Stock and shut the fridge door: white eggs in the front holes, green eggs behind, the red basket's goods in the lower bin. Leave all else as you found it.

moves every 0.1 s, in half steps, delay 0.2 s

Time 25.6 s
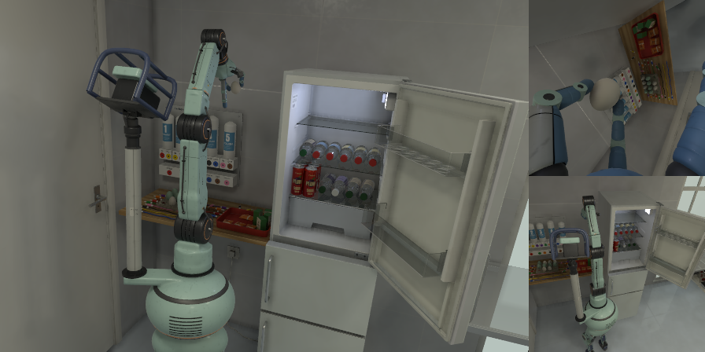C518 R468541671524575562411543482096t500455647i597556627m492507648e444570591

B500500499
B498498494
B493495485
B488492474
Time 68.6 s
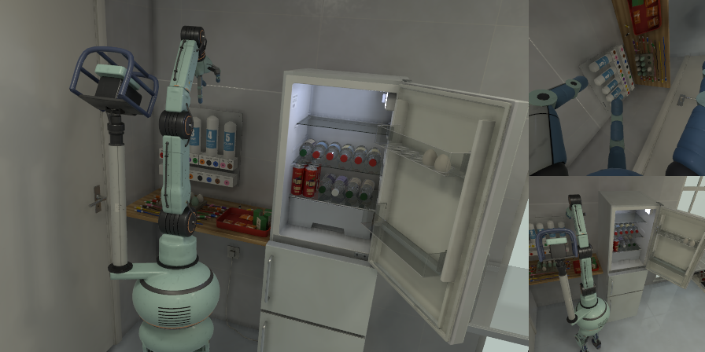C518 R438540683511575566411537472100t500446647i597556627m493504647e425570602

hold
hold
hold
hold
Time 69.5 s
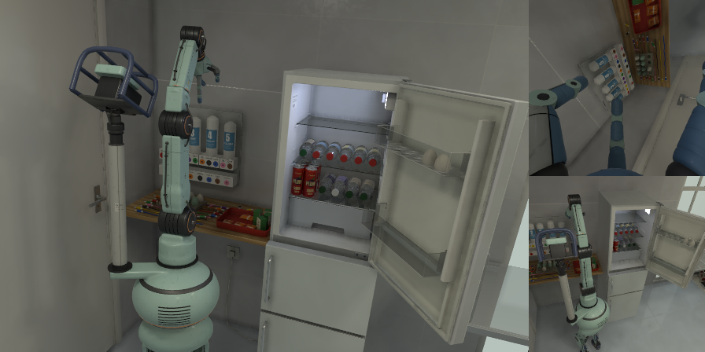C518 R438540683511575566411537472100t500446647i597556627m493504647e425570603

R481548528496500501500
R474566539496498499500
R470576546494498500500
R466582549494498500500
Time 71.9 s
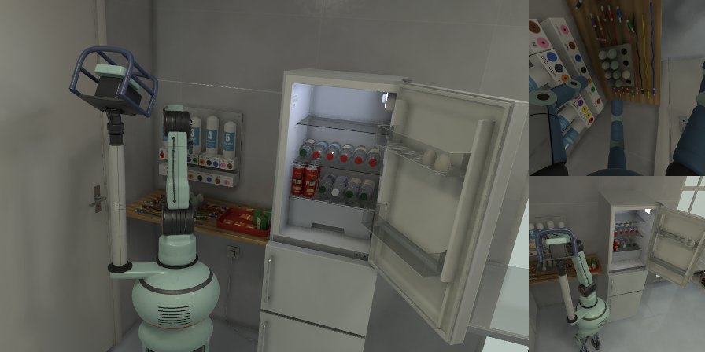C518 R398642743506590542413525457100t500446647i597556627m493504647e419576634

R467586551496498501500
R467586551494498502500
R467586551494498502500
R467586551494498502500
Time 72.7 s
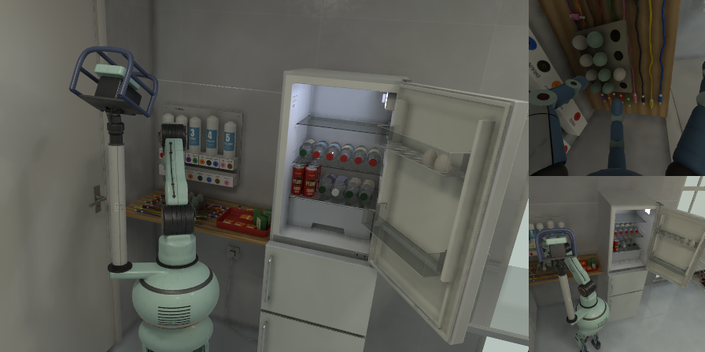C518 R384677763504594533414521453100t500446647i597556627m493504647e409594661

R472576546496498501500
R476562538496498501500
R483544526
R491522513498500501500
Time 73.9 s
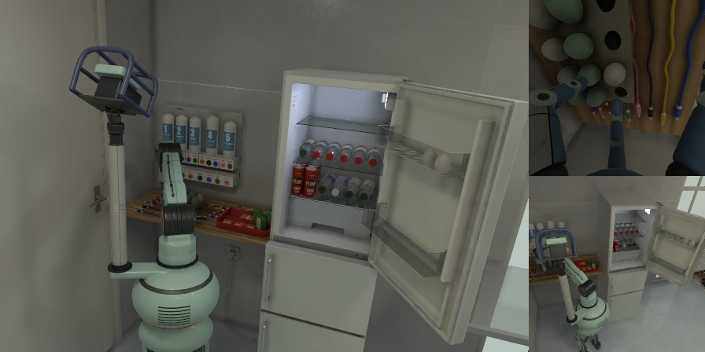C518 R376706776503596529415518451100t500446647i597556627m493504647e401620679

R500542500
R500536500
R500530500
R502522501
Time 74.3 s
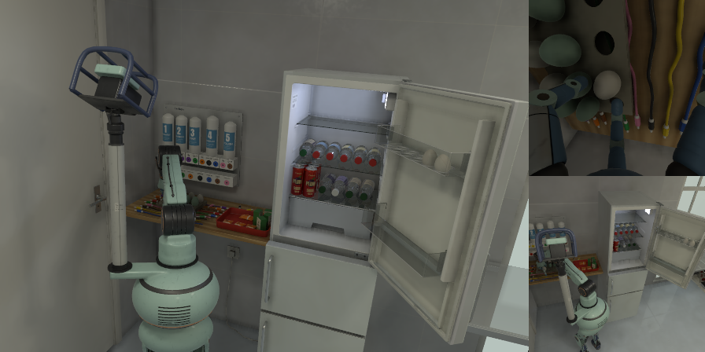C518 R376714776503596529415518451100t500446647i597556627m493504647e401623681

R505514503
R502506501
Rm500499500
Rm500498500
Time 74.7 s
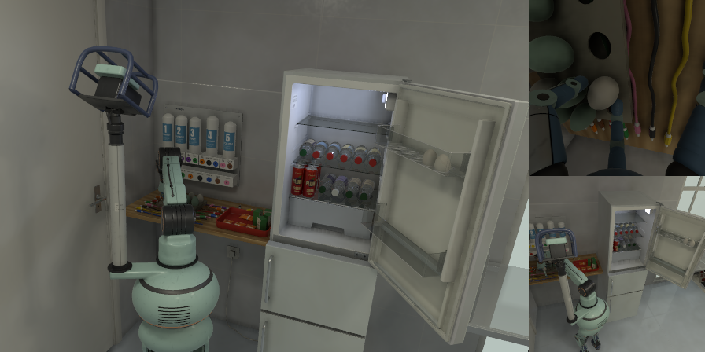C518 R376719776503596529415518451100t500446647i597556627m493505647e401626682

Rm501497499
Rt500508500m499499499
Rt500509500m501498499
Rt500508500
Rt500509499m502497499
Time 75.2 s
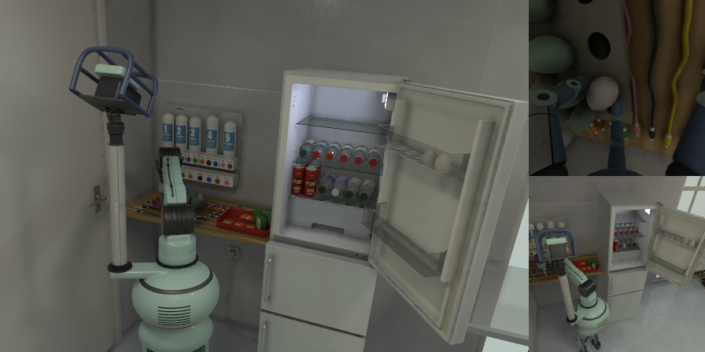C518 R376719776503596529415518451099t500447647i597556627m493504647e401626682

R500502500t500511499m503496499
Rt500513499
R500502500m504494498
Rt500513498m504492497
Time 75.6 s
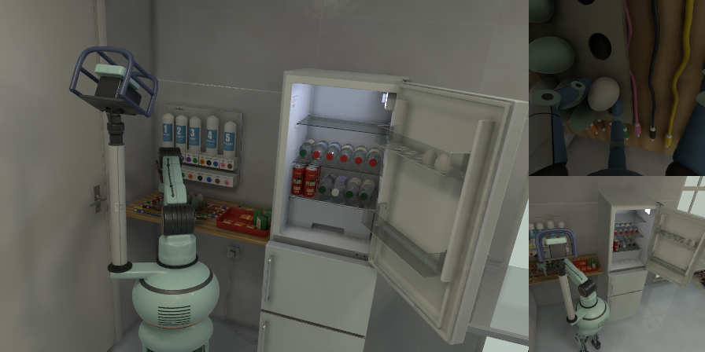C518 R376719776503596529415518451096t500452647i597556627m493505647e401626682

Rm504490496
hold
hold
R498490499
R498474499
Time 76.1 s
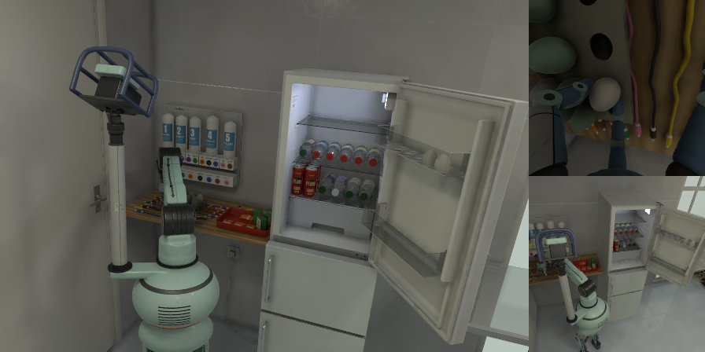C518 R376718776503596529415518451095t500454647i597556627m493506648e401626682

R500454500
R502440499
R501422498
R501408496
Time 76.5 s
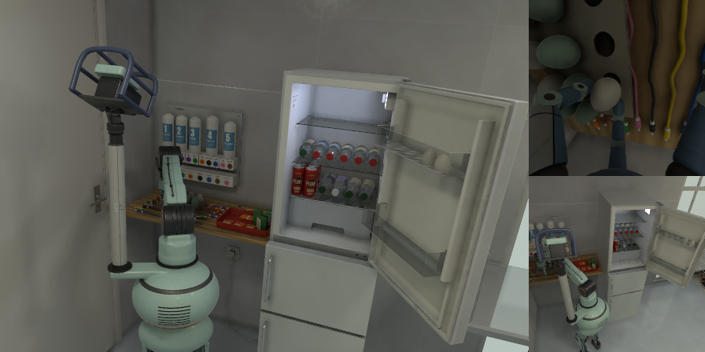C518 R376713776503596529415518451095t500455647i597556627m494507648e401623681

R507400490502500499500
R517402478
R525404466504502499500
R532408453506502498500
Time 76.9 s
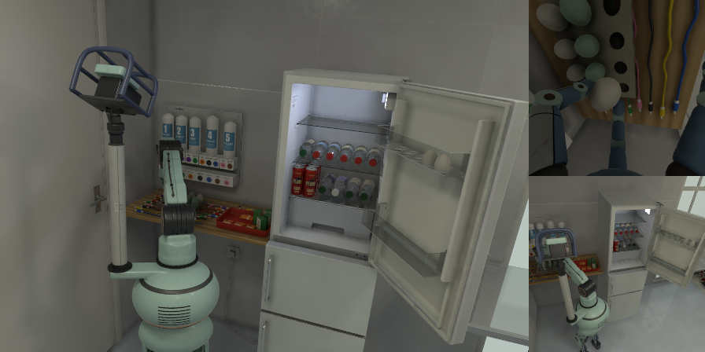C518 R377694775503595530415518451095t500455647i597556627m494507648e403614676

R535410448506502500500
R537410448506502500500
R537412448506502498500
R536414446506502498500
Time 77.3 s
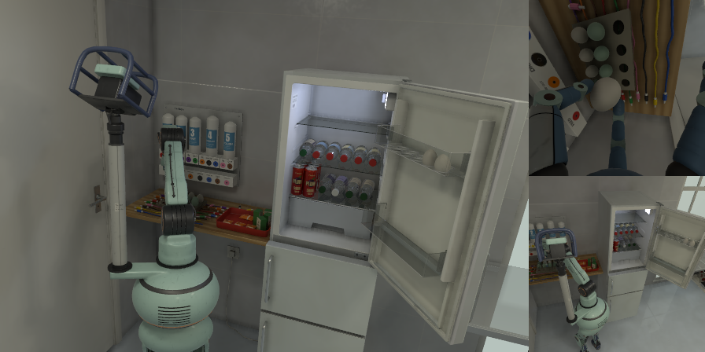C518 R383674766504594534414520453095t500455647i597556627m494507648e408598664

R537414448506502498500
R537412448506502498500
R539412447506502500500
R537412448506502500500
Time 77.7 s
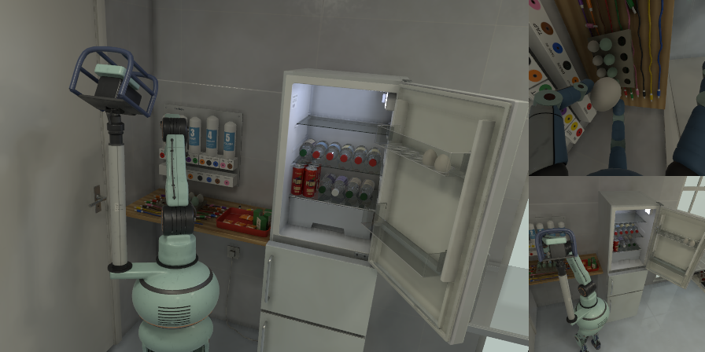C518 R391656755505592539414523455095t500455647i597556627m494507648e414584649

R537414448506502498500
R537412448506502498500
R537412448506502498500
R537412448506502498500
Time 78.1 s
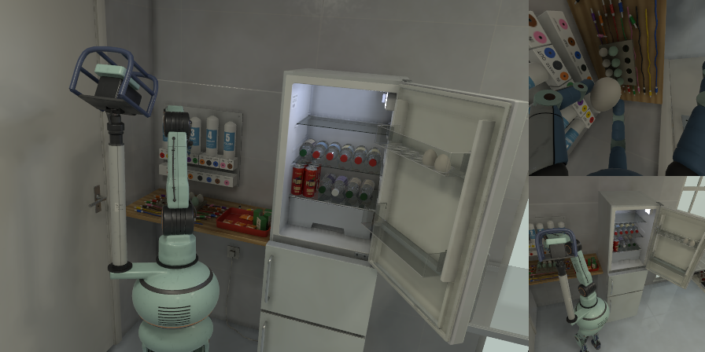C518 R401634742506590544413526458095t500455647i597556627m494507648e421574629

R536414446506502498500
R536414446506502500500
R537412448506502500500
R537412448506502498500
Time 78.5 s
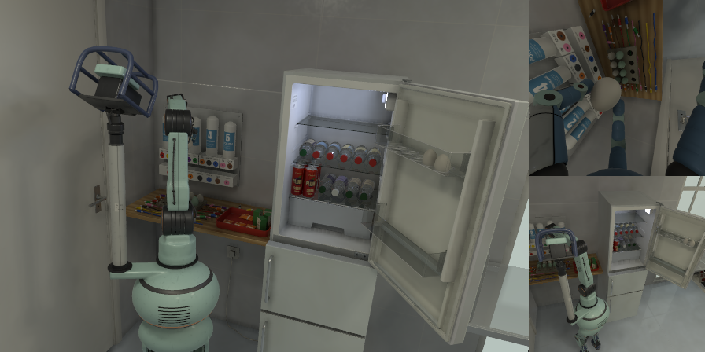C518 R408617732506587548413528460095t500455647i597556627m494507648e424571618

R537414448506502498500
R537414448508502498500
R537414448508502500500
R537412448506502500500
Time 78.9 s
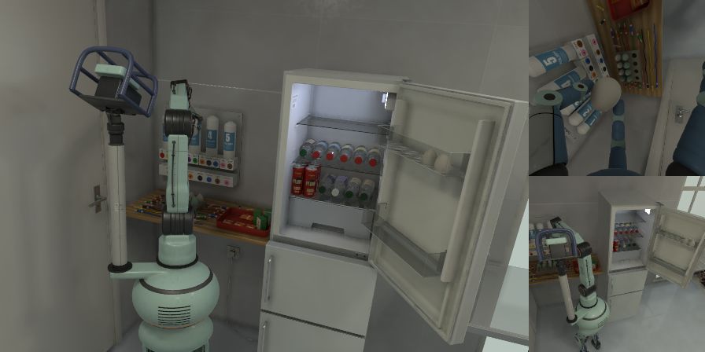C518 R416598721507585552412531463095t500455647i597556627m494507648e426570606

R537412448506502498500
R537416448506502498500
R537414448506502498500
R537414448506502500500
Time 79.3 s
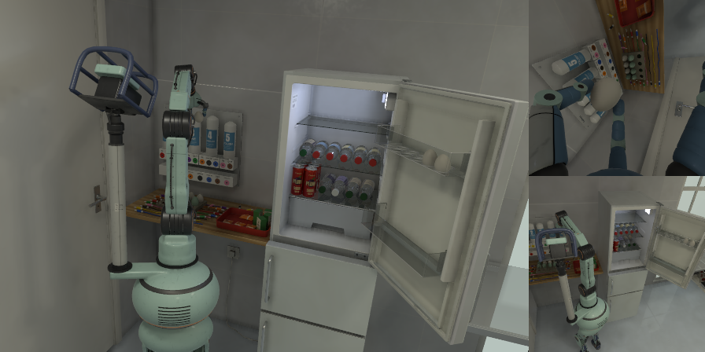C518 R424579709508582557412533465095t500455647i597556627m494507648e427570598

R537414450508502500500
R537416450508502498500
R535418450506502498500
R532424453506502498500
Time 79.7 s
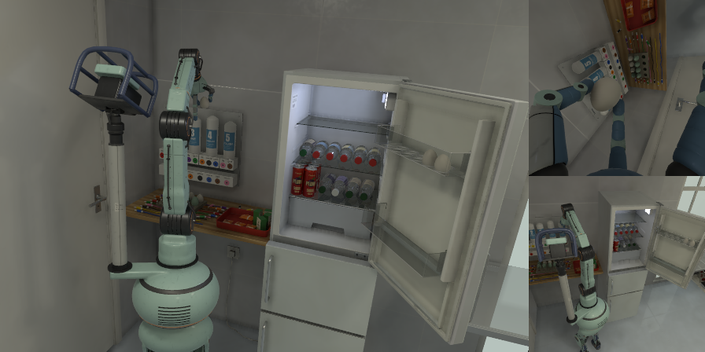C518 R432560698509578561412535468095t500455647i597556627m494507648e426570596

R527438463504502499500
R521454473504502499500
R511476488
hold
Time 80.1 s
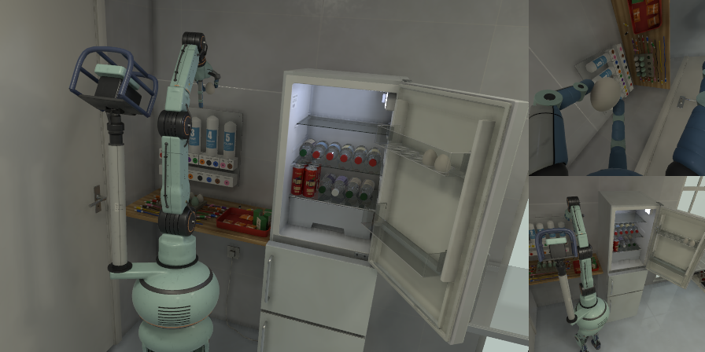C518 R439544688510576565412537471095t500455647i597556627m494507648e425570602

hold
hold
hold
B498497497
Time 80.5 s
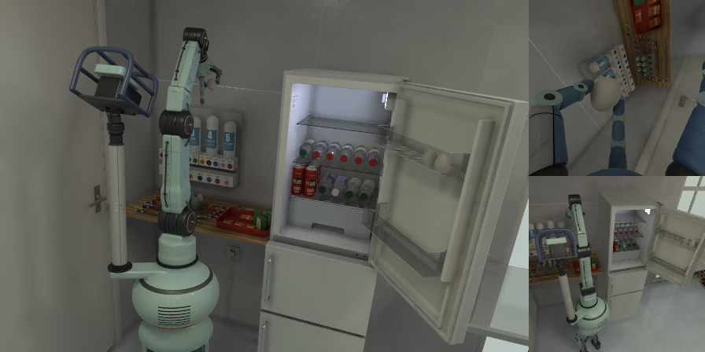C518 R440541686511575565412537472095t500455647i597556627m494507648e425570604

B493493492
B488488485
R506498494501500502500 B483482479
B479478474
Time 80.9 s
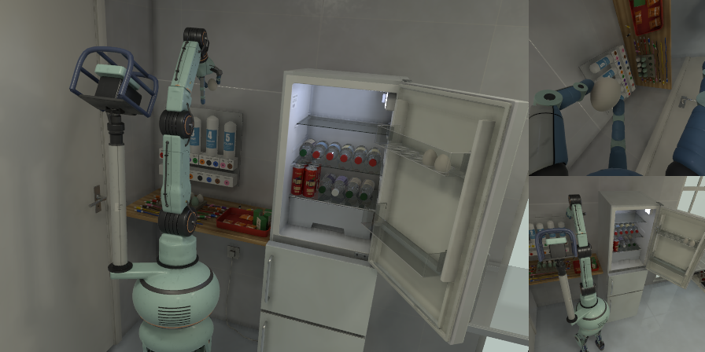C518 R442541686512575565412538473095t500455647i597556627m494507648e427570603

R504500499 B475474469
B472471466
B469468462
B467466459
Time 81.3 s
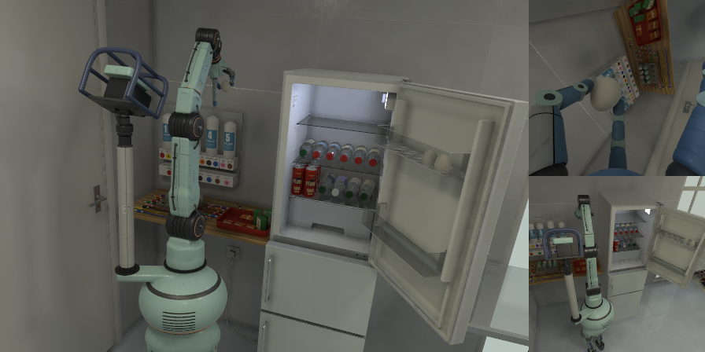C518 R459541677516575564409537479095t500455647i597556627m494507648e437570596

B466465458
B465464457
B466465458
B466466458
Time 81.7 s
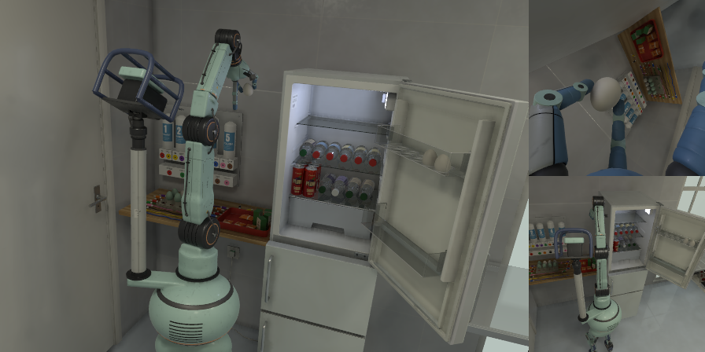C518 R484541660523575562408537490095t500455647i597556627m494507648e452570583

B467467460
B470469462
B473472467
B477475471
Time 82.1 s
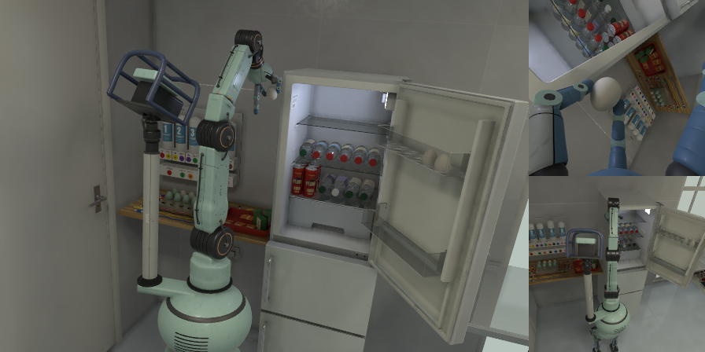C518 R507541640531575558407537502095t500455647i597556627m494507648e466570567

B481480476
B485484481
B490489487
B494494493
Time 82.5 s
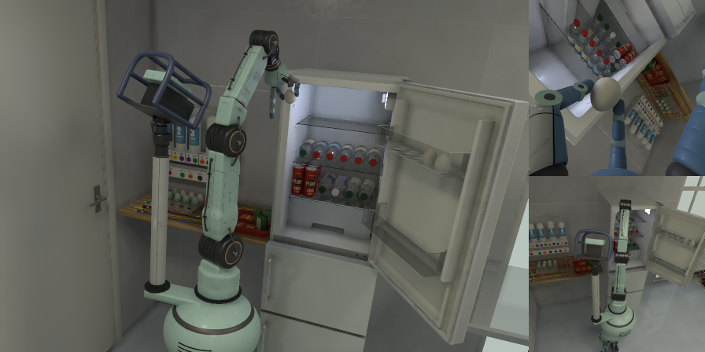C518 R523541623536575555408537510095t500455647i597556627m494507648e475570555

B499498496
B502496492
B503491483
B503485473
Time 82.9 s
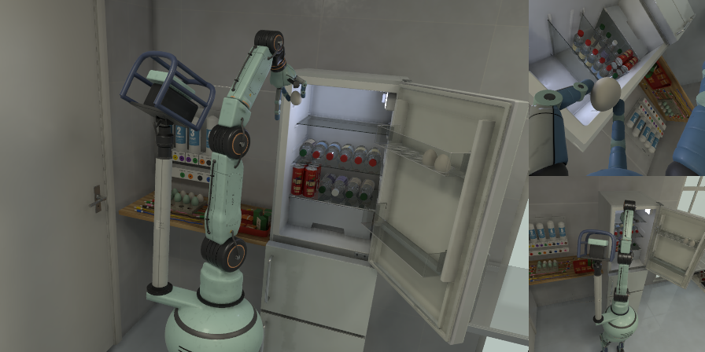C518 R527541618538575554408537513095t500455647i597556627m494507648e478570551

B504480464
B505476455
B506472448
B507469443
